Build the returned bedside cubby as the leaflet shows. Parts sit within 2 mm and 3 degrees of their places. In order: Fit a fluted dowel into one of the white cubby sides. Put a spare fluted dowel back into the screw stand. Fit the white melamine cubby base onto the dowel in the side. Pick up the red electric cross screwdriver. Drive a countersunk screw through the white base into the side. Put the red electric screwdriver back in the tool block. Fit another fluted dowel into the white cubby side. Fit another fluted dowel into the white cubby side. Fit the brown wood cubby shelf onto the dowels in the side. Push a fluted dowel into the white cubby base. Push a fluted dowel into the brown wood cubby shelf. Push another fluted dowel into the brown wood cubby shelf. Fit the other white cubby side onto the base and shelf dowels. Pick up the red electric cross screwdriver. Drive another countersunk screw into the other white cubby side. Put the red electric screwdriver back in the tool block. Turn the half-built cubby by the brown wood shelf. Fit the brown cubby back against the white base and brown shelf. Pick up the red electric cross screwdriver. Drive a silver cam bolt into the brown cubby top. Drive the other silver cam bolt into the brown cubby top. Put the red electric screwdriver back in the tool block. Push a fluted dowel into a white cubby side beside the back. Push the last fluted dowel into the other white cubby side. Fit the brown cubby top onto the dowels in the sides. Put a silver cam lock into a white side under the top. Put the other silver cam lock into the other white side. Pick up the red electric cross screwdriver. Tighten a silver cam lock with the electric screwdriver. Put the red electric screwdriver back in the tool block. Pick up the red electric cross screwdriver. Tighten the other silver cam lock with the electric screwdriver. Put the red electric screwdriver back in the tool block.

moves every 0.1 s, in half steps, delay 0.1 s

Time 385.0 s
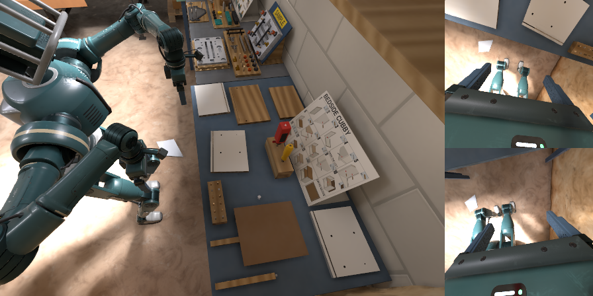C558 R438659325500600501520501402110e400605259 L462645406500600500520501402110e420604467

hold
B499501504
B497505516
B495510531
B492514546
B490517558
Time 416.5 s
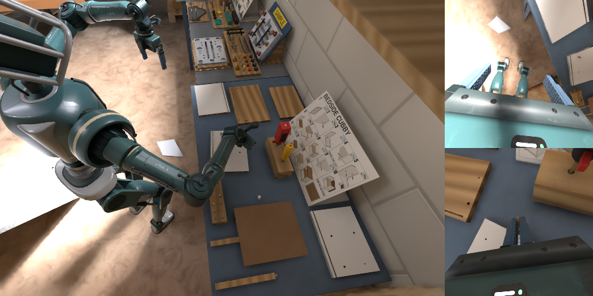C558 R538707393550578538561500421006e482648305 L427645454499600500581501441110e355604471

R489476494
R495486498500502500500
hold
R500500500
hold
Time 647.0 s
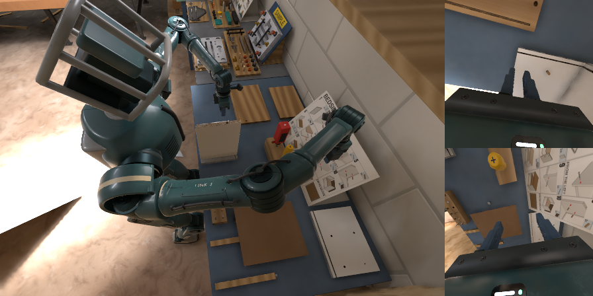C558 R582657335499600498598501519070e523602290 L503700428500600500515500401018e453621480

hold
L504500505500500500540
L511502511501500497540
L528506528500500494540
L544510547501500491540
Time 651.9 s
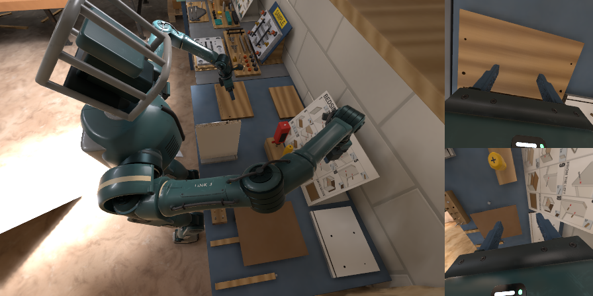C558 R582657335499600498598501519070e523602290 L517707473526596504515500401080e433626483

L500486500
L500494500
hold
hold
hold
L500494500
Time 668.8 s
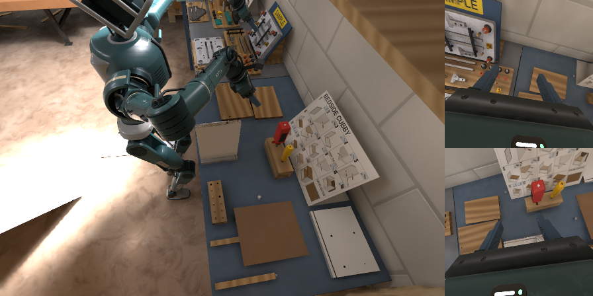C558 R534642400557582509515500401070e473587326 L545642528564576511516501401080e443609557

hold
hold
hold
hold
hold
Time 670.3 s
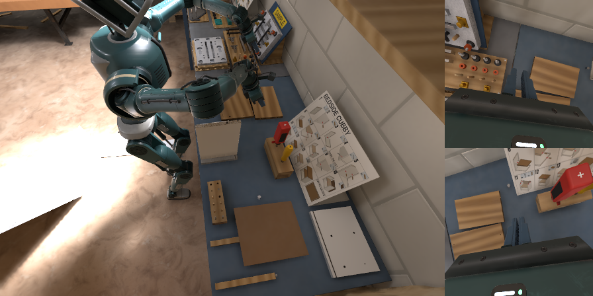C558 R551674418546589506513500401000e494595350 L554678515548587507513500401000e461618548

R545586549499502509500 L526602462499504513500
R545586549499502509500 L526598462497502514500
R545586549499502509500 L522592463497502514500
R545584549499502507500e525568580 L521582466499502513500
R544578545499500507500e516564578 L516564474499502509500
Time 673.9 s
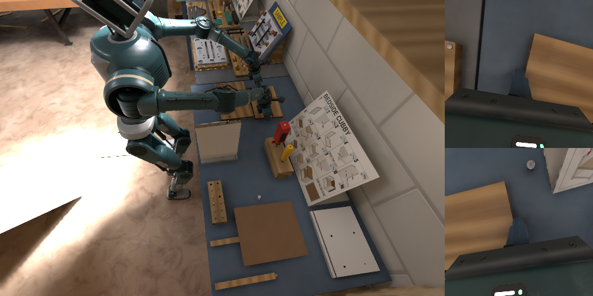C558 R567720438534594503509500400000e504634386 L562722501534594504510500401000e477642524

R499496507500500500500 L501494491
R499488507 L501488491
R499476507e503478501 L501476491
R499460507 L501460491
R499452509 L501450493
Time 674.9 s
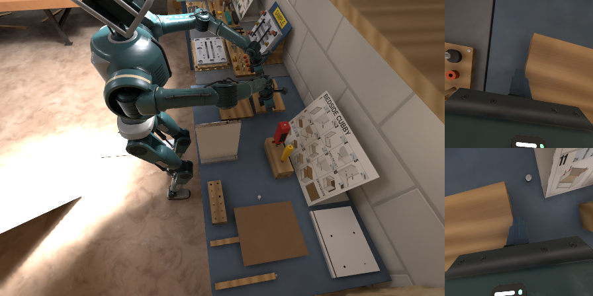C558 R567704438534594502509499400000e504623382 L562706501534594504511501401000e476632529

R499454507 L501452491e501468504
R499464507502500499500 L501462491e498482505
R497478508 L501476491
R497488510
R499492509
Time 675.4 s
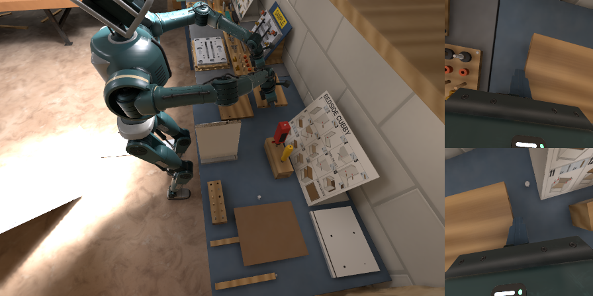C558 R567696438534594501509498400000e504619381 L562697501534594505511501401000e476628530

hold
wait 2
B499499500
B497499500
B495498500
B494498500
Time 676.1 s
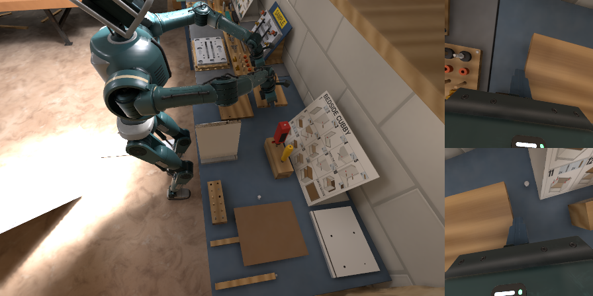C558 R567696437534594501509498400000e503619380 L561697501534594505511501401000e475628529

B494498500
B493498500
B491497500
B490496499
B490496499
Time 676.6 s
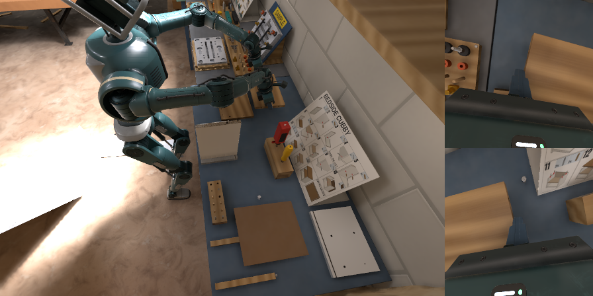C558 R562696435534594501508498400000e499619378 L557697499534594505511501401000e471628527

B491497500
B491497500
B491497500
B491497500
L501494491 B492497500
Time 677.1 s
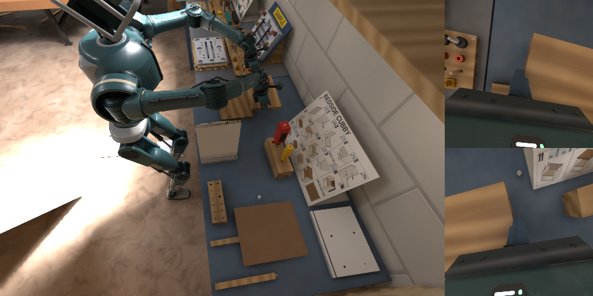C558 R557696432534594501508498400000e494619376 L551697496534594505511501401000e466628524

B493497500
B494498500
B495499500
B496499500
hold
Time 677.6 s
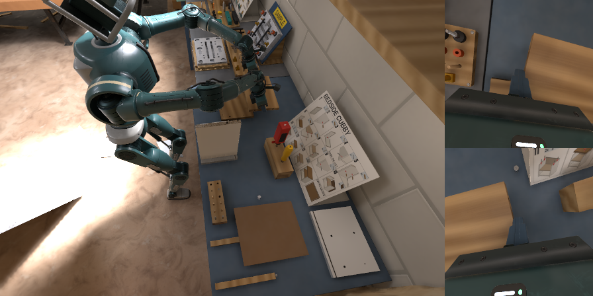C558 R555696431534594501508498400000e491619374 L549697495534594504511501401000e463628523

hold
B499500500
B497499500
B496498499
B495498499
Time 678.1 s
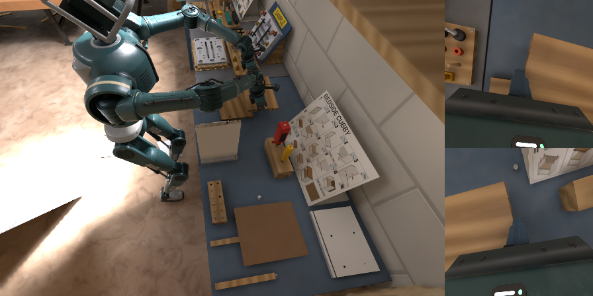C558 R553695430535594501508498400000e490619374 L548697494534594504510501401000e463628522

B494498500
B492498500
B491497500
B491497500
B491497500
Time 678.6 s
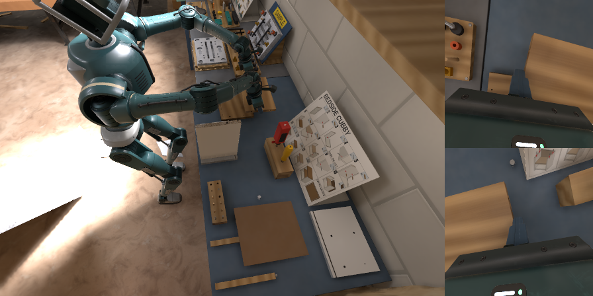C558 R550696428534594501508498400000e486619372 L544697492534594504510501401000e459628520

B491497500
B490496500
B490496500
B491497499
B492497499
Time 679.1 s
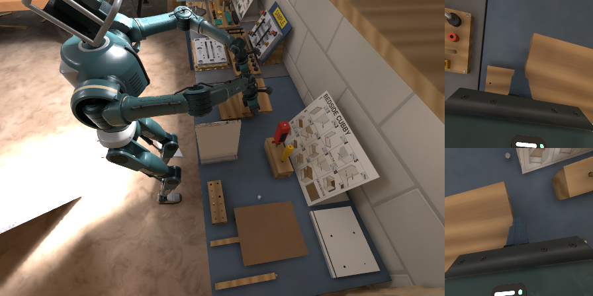C558 R545696425535594501508499400000e482619369 L539697489534594504510501401000e454628518

B493497500
B493498500
B494499500
B496499500
B498499500
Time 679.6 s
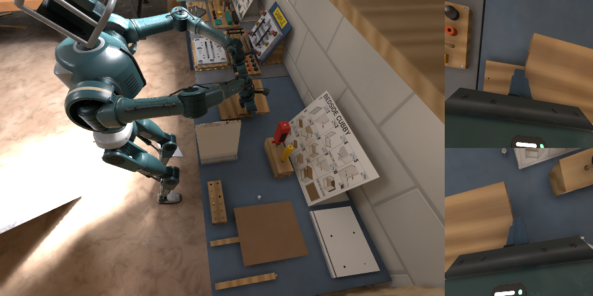C558 R542695424535594501508498400000e478619367 L536697487534594504510501401000e451628516

hold
B499499500
B497499500
B495498500
B493498500
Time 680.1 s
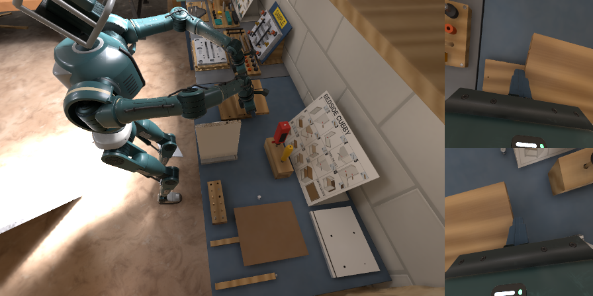C558 R540696423534594501508498400000e477619366 L535697486534594504510501401000e450628515

B492497500
B491497500
B491497500
B491497500
B492497500
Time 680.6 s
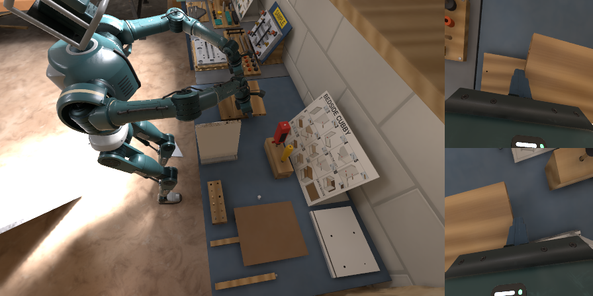C558 R536696420534594501508498400000e473619364 L530697484534594504510501401000e445628513

B493498499
B495498499
hold
B499500501
hold
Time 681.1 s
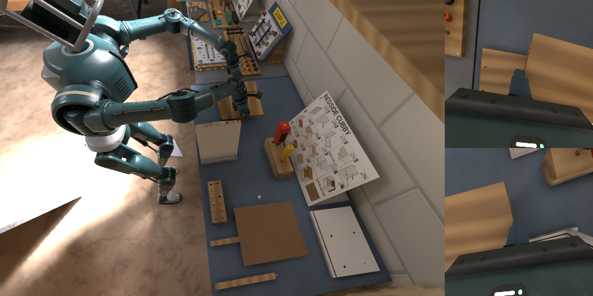C558 R534696419534594501508498400000e471619363 L529697483534594504510501401000e443628512

hold
hold
hold
hold
hold
R495496509 L497496493
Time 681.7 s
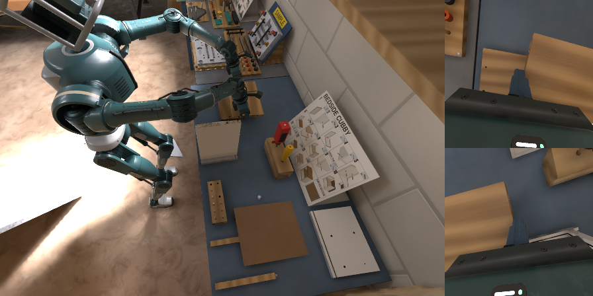C558 R534696419534594501508498400000e471619363 L529697483534594504510501401000e443628512

R489496511 L491496493
R475496514 L475496497
R461496520 L460494503497500499500
R441496526502498499500 L441496508
R428494531502496499500 L427496512
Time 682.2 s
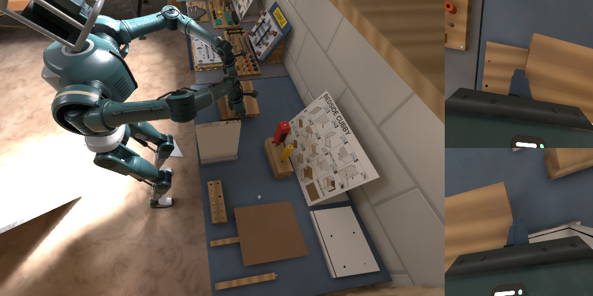C558 R526696422535594501508498400000e470616361 L520697486534594505511501401000e438626520

R418494533e496468500 L417498514496498500500
R415496534e495468509 L413498515
R413496537503496501500 L410498517
R413496537 L409498515496500500500
R411494535502496499500 L409498515496498500500
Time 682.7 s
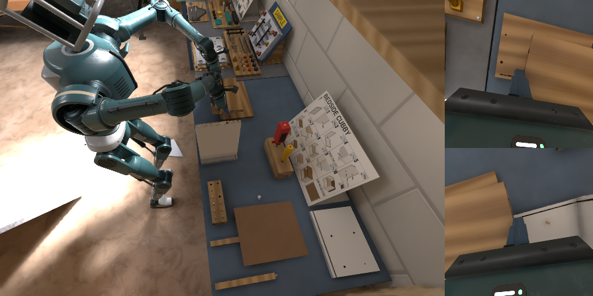C558 R502695429535594501511497401000e469609362 L494698493534594504513500401000e421624535

R411496535e493478526 L411496514
R412496537502496499500 L411496514496500500500
R413496537 L411498514495500498500
R417500535503496501500 L415504512
R421506534e493496537 L421510512496500500500
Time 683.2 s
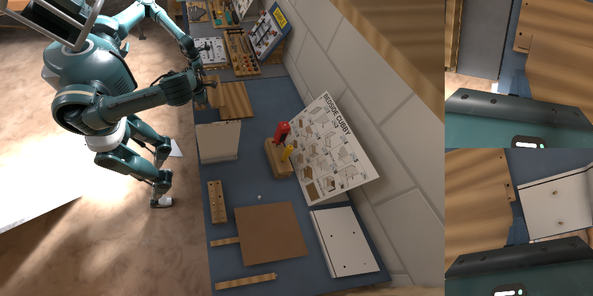C558 R482695435536593500513496401000e467605370 L473698499535593504515499401000e401625546

R435522530e495508541 L436524508
R452538526502496499500e498520538 L451540502496500500500
R471556518e502536532 L471558497
R483568516504498500500e502542527 L486568493
R492566512 L496566491
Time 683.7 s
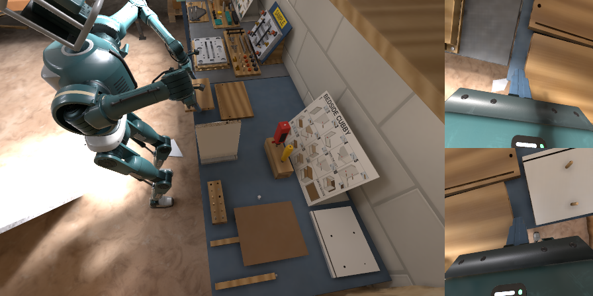C558 R471708438536593500514495401000e467612379 L462711502535594504516498401000e393629548

R496556510 L498556490
R497542510 L500540489497502499500e519510494
R495528509 L500526489e517502495
R497514508 L502514488e513504495
R497508508 L500508489
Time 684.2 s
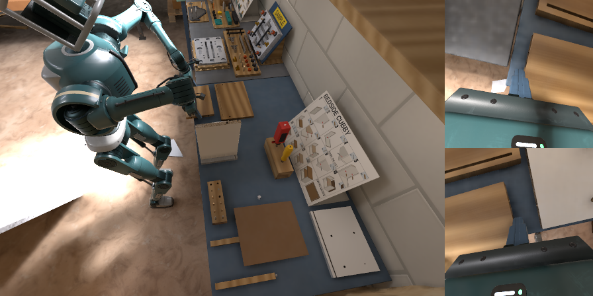C558 R471718438536593500513495401000e467619381 L462721502535593504516499401000e397632547

L500508494
R500500504 L499508496
R501498502 L497508499
R501496497 L497506503
R500492494 L499502507
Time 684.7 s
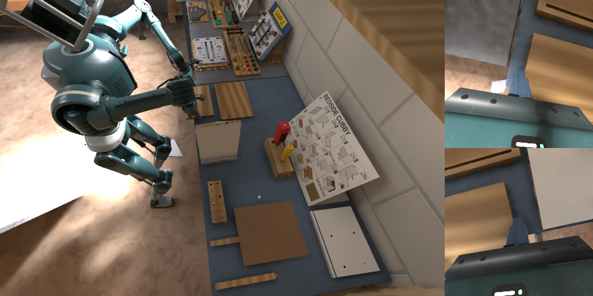C558 R471719438536593502514497401000e468620381 L462721502536593503515497401000e396632547

R501486493 L497496510
R502478495 L497482510
R500468496 L500468504
R499458498 L500458500
R500454500e496462491 L500452500
